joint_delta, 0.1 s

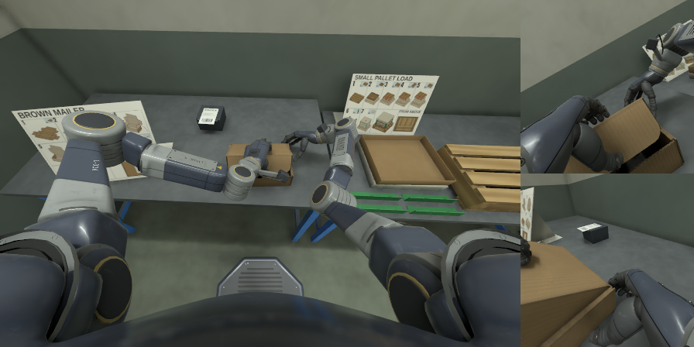R joints -1 48 32 43 29 -89 -40, 595 -128 55, -33 55 -77, 86 52 0, 78, tips 15 1 125, 21 93 126, 4 93 126, -13 93 122, -27 91 108. L joints 21 81 -116 110 6 -70 117, 486 -26 144, 36 -25 -90, -91 10 -39, 65, tips 15 -6 124, 21 -87 125, 4 -87 125, -13 -88 122, -28 -88 110. Torso joints 580. Base. Head 0 57. Camera 103 0 647, 54 0 -84, 0 -100 0

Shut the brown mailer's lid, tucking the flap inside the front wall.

R500501500498500500500499t500500500i500500500m500500500r500500500l500503499 L492488486462487521510499t500500500i500500500m500500500r500500500l500498500 B500500500
